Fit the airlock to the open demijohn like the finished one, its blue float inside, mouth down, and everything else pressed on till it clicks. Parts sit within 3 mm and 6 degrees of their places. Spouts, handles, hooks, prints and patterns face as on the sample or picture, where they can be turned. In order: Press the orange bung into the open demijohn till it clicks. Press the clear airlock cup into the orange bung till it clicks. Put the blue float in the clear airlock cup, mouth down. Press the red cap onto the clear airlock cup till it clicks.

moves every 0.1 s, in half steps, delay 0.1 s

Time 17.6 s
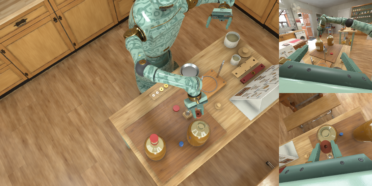C564 R553816365519588457409500458034e480781424 L589796500458507409414530542110e619837606

hold
hold
hold
R506500481
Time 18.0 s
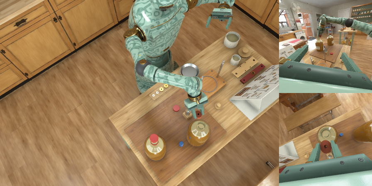C564 R553816365519588457409500458034e480781424 L589796500458507409414530542110e619837606

R514500464
R516500459
R514500460497500499500
R513500462
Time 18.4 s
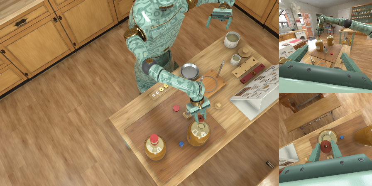C564 R555816357519589458409500458034e492783428 L589796500458507409414530542110e619837606

R508502474
R505502490e567510537
R499500498500500500490e537506524
R498502501500500500490
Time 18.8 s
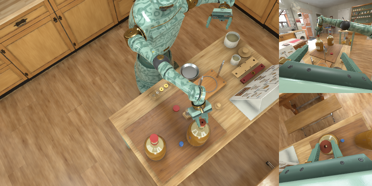C564 R556817354520588458409500458037e505786435 L589796500458507409414530542110e619837605

R499500498500500500490
R500496500500500500490
Re501500504
hold
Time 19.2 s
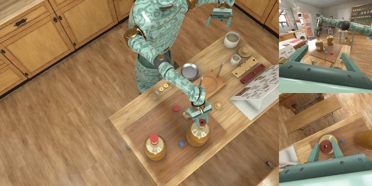C564 R556817354520588457409500458039e505786435 L589795500458507409414531542110e619837605

R501500502500500500500
Re499496503
hold
hold
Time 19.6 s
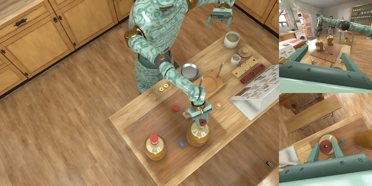C564 R556816354520588457409500458039e506785435 L589795500458507409414531542110e619837606

hold
hold
R498498501
R498498501e489502493
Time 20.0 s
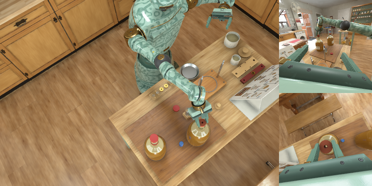C564 R556817354520588457409500458039e506786435 L589795500458507409414530542110e619837606

hold
hold
hold
hold
hold
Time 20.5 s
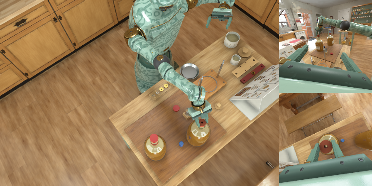C564 R556817354520588457409500458039e504786434 L589795500458507409414530542110e619837606

Re492500494
R499498503e475502483 B501500500
R495498504
B502500500
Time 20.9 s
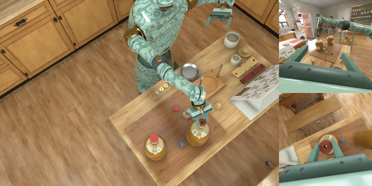C564 R556817354520588457409500458039e500786431 L589796499458507409414530542110e619837605

R495498504 B503500500
R496498508 B503500500
R496500506 B503500500
R494498506 B503500500
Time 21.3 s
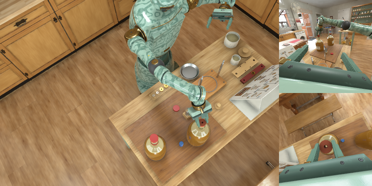C564 R556817354520588457409500458039e496786427 L590795498458507409414531542110e620837604

R494498506 B504500500
R494498506 B504500500
R494498506 B504500500
R494498508 B504500500
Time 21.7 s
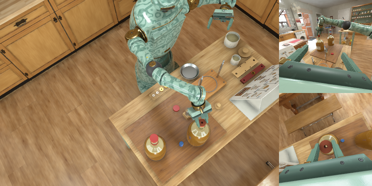C564 R556817353520588457409500458039e493786424 L591796497458507409414530542110e621837603

R494498508 B503500500
R496498506 B503500500
R496498506 B503500500
R496498506 B503500500
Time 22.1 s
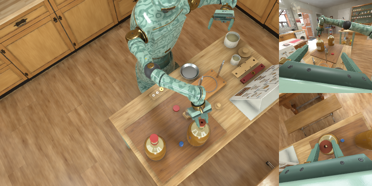C564 R557817354520588457409500458039e491786422 L592795496458507409414531542110e622837602

R496500506 B503500500
hold
R497498503 B502500500
hold
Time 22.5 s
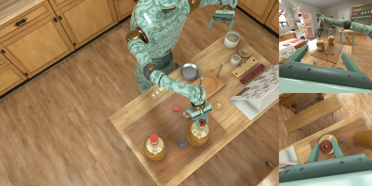C564 R557817354520588457409500458039e490787421 L592796495458507409414530542110e622837601

hold
hold
R499498503
R499498503
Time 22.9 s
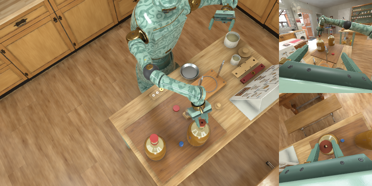C564 R557817354520588457409500458039e490786420 L592795495458507409414530542110e623837601

hold
hold
R501498497
R503500495
R503506497
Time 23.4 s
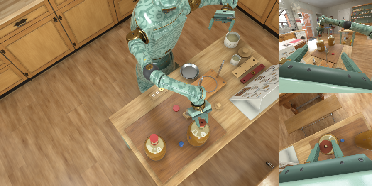C564 R557817353520588457409501458039e491787421 L592796495458507409414530542110e623837601

R502510499
R500512500
R498516501
R498518501
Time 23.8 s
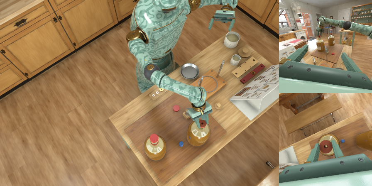C564 R557819353520588457409500458039e490788420 L592796495458507409414530542110e623837601

R498520501
R500524500
R499526498503500501500
R499528498
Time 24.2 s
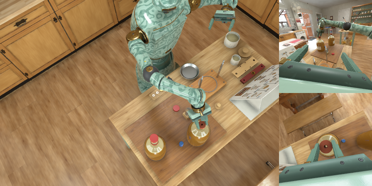C564 R557823353520588457409501458039e489790419 L592795495458507409414531542110e622837601

R499536496505500503500
R499538496
hold
hold
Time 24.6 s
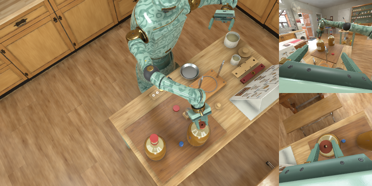C564 R557824353520588457409500457039e490790420 L592795496458507409414531542110e622837601

R499526498
R499514498503502501500
R498504501502500499500
R498496501
R499494503500500500500
